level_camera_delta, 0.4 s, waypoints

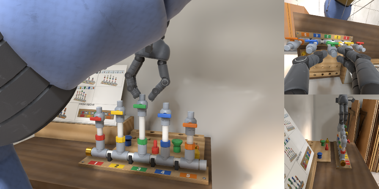R 9 92 705, -18 98 2, -95 -18 25, 28, tips 0 -24 176, 15 25 178, -15 27 178. Camera 1168, 0 14 99, 100 1 0

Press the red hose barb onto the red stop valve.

R500500500500500500520t500489500i500509500m500507499
